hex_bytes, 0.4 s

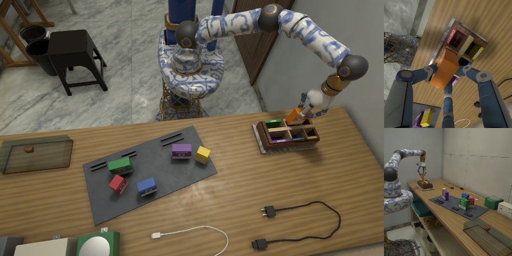R 497 655 463, -2 100 3, 15 3 -99, 37, tips 0 -32 147, 21 12 146, -20 12 146. Base. Camera 1610, 5 87 50, 100 -6 0

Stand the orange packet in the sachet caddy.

7ED81986C7E480C802D8E800800800800800800800800800800800800
